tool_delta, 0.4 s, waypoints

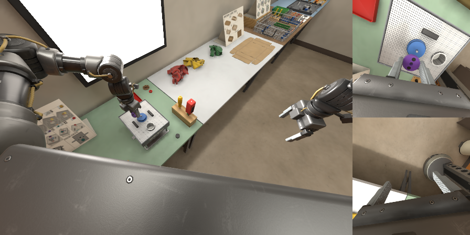R 488 468 233, 0 100 0, -21 0 -98, 110. L -237 565 369, 0 100 -1, 82 0 -57, 42. Base. Camera 1595, 0 86 52, 100 0 0

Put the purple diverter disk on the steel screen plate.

R500500500 L521512519500501510491
